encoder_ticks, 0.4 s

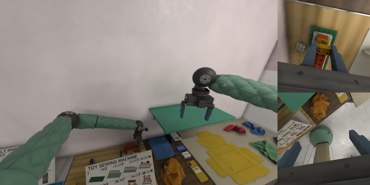R joints 94 53 -74 124 -77 105 -106, 610 -200 581, 0 0 -100, 0 -100 0, 110. L joints 78 35 -105 92 78 -69 -7, 789 129 118, 0 0 -100, -93 -36 0, 30. Torso joints 855. Base. Camera 158 15 874, 92 16 -36, 17 -99 0
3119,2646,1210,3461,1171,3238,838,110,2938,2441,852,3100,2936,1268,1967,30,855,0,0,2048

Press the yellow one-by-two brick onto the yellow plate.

3119,2645,1210,3461,1171,3238,838,110,2927,2436,851,3087,2930,1276,1962,18,855,0,0,2048
